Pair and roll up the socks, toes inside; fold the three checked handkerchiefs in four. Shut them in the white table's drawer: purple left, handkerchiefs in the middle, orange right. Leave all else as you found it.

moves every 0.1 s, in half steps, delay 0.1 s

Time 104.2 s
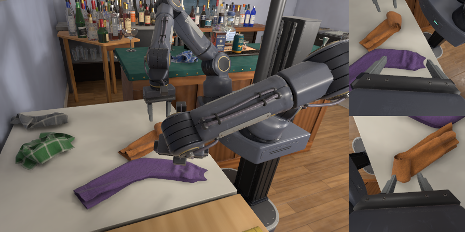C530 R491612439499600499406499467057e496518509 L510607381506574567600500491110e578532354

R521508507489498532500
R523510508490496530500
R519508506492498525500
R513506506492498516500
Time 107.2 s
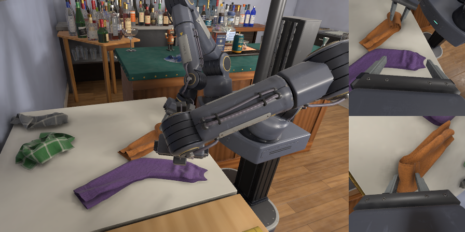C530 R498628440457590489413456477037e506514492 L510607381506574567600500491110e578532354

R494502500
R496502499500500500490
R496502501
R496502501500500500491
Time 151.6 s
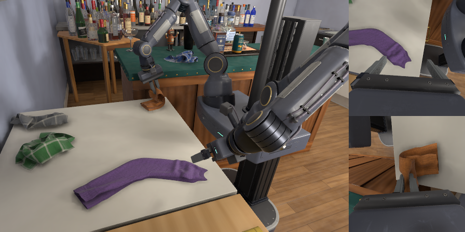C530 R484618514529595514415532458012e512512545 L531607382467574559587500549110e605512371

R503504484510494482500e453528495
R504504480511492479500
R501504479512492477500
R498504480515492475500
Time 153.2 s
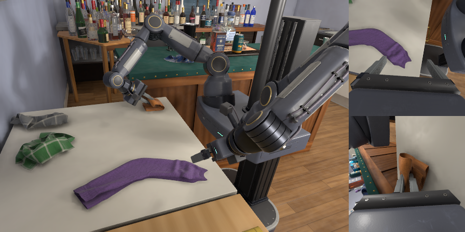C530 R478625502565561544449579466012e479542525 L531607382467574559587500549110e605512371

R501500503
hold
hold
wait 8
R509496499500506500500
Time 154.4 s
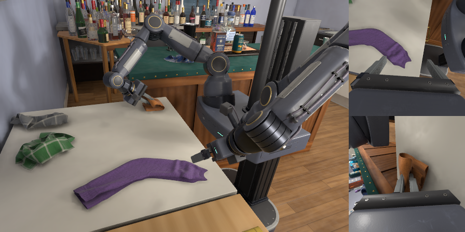C530 R478625502565562544449579466012e479541525 L531607382467574559587500549110e605512371

R516496495500510500500
R520498492501514498500
R516502491501514498500
R509502492500510500500
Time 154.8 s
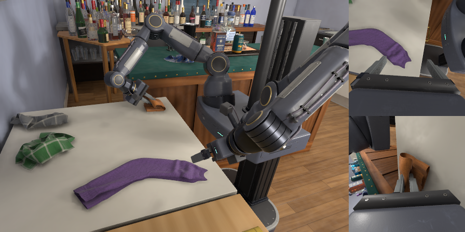C530 R481625501568562539446579470012e480541527 L531607382467574559587500549110e605512371

hold
hold
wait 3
R501496503501500498513
R503492503501500498522
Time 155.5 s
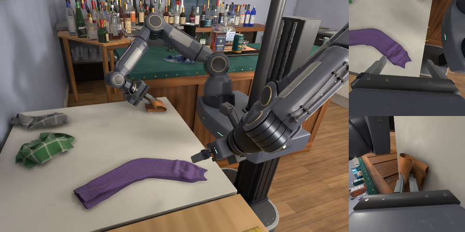C530 R482625500569562537445578471012e480541527 L531607382467574559587500549110e605512371

R504490501
R504488501500500500531
R502488501
R502488501500500500515
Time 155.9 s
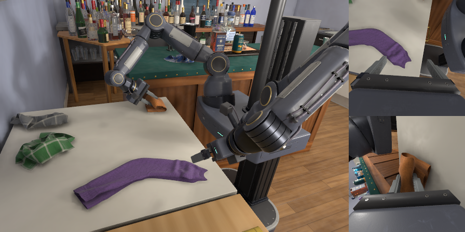C530 R482623500570562537446579471043e481539527 L531607382467574559587500549110e605512371

R504488501
R504490501
hold
R501496503
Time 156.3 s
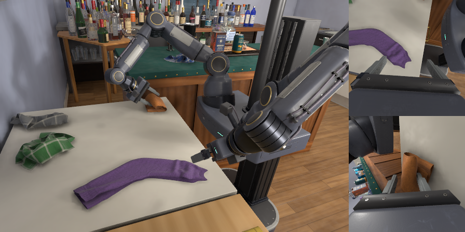C530 R482621500570562537446579471052e481538527 L531607382467574559587500549110e605512371

R501498503
hold
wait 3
R500498500
R496496499499500502500
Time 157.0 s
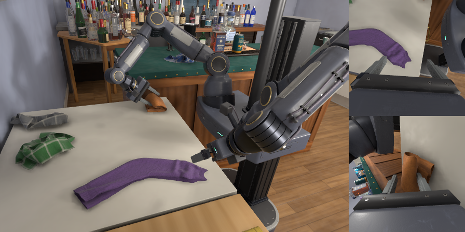C530 R482621500570562537446579471052e481538527 L531607382467574559587500549110e605512371

R491492495499500504503
R484486492496500507500
R482480490495500509500
R485476489493502515500
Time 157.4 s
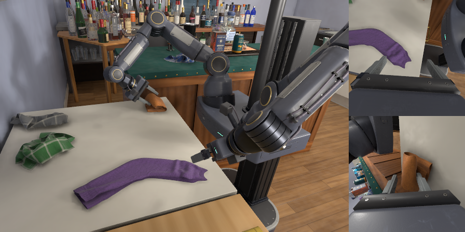C530 R479619499567565536443576470054e482536527 L531607382467574559587500549110e605512371

R491472489491506520500
R496466486488508523500
R499464483487508527500
R502468475486510529500
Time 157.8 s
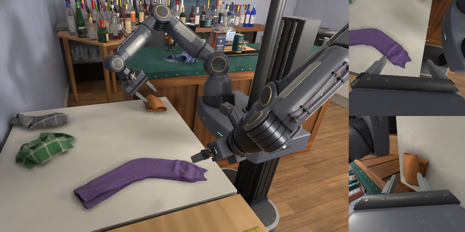C530 R477613496558577528431564467055e490527531 L531607382467574559587500549110e605512371

R504474470489514528497
R506480462491516527497
R509482454491518527500
R512484445491518527500e529474501
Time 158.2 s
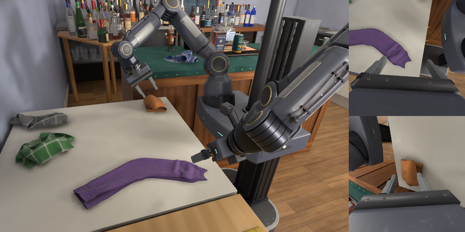C530 R478607488543589516416546471055e498518533 L531607382467574559587500549110e605512371

R515484437490518528500
R517488432493516527500
R519490430494516525500
R517496444494512519500
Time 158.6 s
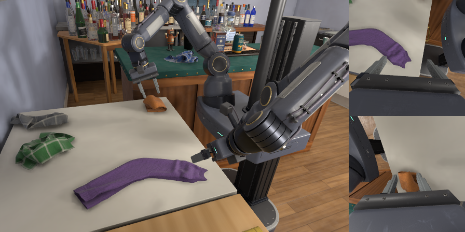C530 R481605474525597507405526480052e503513530 L531607382467574559587500549110e605512371

R511498460494508513497
R506498481497504508497
R501498496499502502497
R501500503500500500497
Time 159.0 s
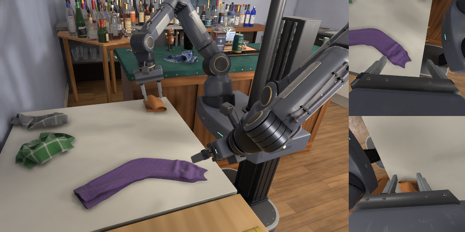C530 R483604467517599503403517485052e505512528 L531607382467574559587500549110e605512371

R501500503
hold
hold
R504498499496500501504 L497498503492504497495
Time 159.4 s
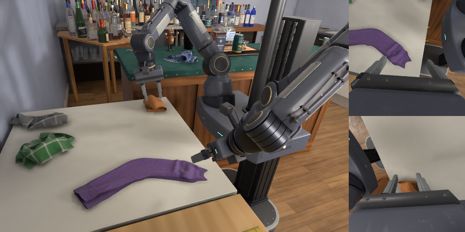C530 R483604467517598503403517485049e504512528 L531607382467574559587500549110e605512371

R508498494491502501509 L492498506486508497486
R513500492486502504500 L489500509480512496500
R518500489486502504514 L489502509477516494477
R522500486484502503500 L489504509475520494500
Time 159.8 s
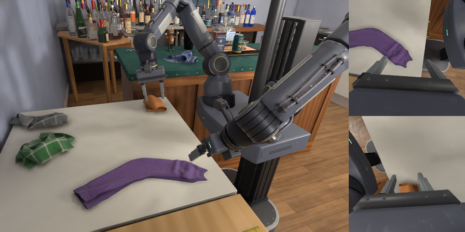C530 R486604465515599495402514485063e507510531 L529608383474582551591503541091e602510373

R520500484484502505506 L491506508475518494487
R523500482482502504500 L493506508473518493500
R523500482482502502505 L493506508472518495491
R525500481482502502500 L494508506472520495500
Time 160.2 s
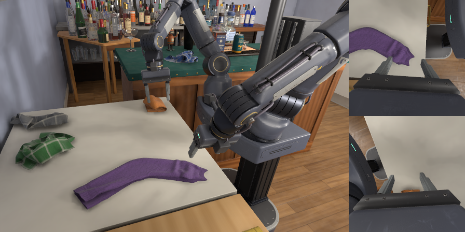C530 R490605461512598482402509485074e511508534 L527609385485592536596505527069e598509375

R524500479484502505506 L496512505475518494491
R527500477484502505500 L498512506475518494500
R527500477484502503505 L498512506475518494491
R529502478482502502500 L499514504473518493500
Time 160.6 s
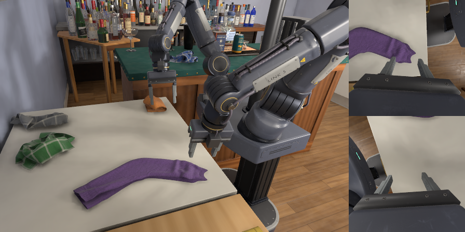C530 R495605456509595470401504485085e514507535 L526612386493598519599504512051e593508375

R529502478482502504506 L499514504473518493492
R530502474482502504500 L499514502475518494500
R530502474480504502508 L501516503480518497500
R530502472477506501500 L504524501489516501500
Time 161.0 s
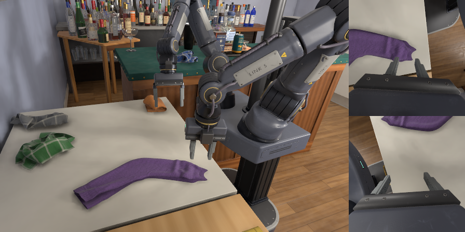C530 R501606451506591459401500487098e516506536 L526615386499600504600501500043e588509376

R534504469471508499507 L506530500496516505497
R536506468469510498500 L508536501500514506500
R535506470472510497504 L511538499500514506500
R527502475478508497500 L511530499500510506500
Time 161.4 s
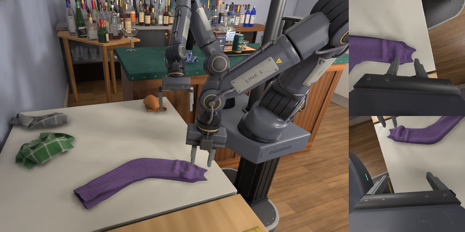C530 R508607444503579439400499494110e514508537 L527623386495600501599505487040e585511373

R521502482484506499500 L506522500501508504500
R511500491 L504510501
hold
hold
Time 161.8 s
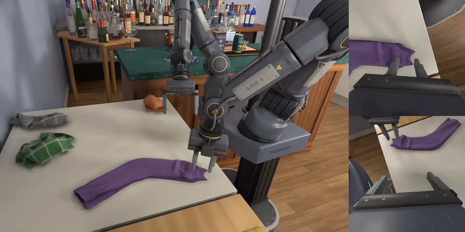C530 R511607441502575433400500497110e512508536 L528626386493600501598507484040e585512372

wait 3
L501500498
R502500501
hold
hold
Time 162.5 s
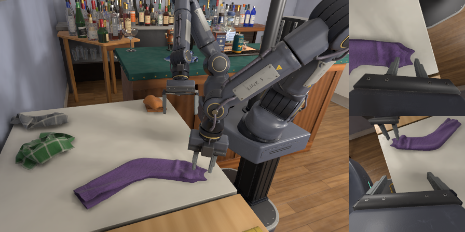C530 R511607441502575433400500497110e512508536 L528627385493600501598507484040e585512372

L502498501
hold
L500502500
L497504501
L497508501
L497510501
